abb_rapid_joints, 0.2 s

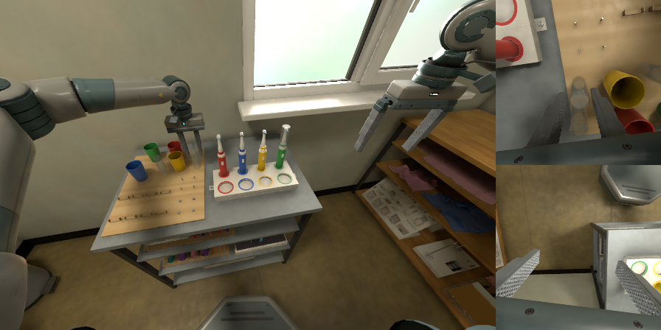R joints 110 65 -85 112 -73 108 -129, 498 -388 1039, 0 0 -100, 0 100 0, 128. L joints 102 34 -107 87 -80 81 -119, 678 218 871, 0 0 -100, -18 98 0, 42. Torso joints 595. Base. Camera 138 -2 1324, 71 -1 -70, -2 -100 0
T_ROB_R: MoveAbsJ [110.2,64.7,-84.9,112.3,-72.6,108.0,-129.1], vmax, fine, tool0;
T_ROB_R: g_MoveTo 128.0;
T_ROB_L: MoveAbsJ [102.1,34.1,-106.6,86.6,-79.6,81.0,-119.4], vmax, fine, tool0;
T_ROB_L: g_MoveTo 42.0;
Set_torso [595.1];
Set_base [0.0,0.0,0.0];

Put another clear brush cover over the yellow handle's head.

T_ROB_R: MoveAbsJ [110.2,64.7,-84.9,112.4,-72.6,108.0,-129.1], vmax, fine, tool0;
T_ROB_L: MoveAbsJ [101.1,34.2,-106.8,86.9,-80.5,80.1,-119.1], vmax, fine, tool0;
Set_base [-0.1,0.0,0.0];
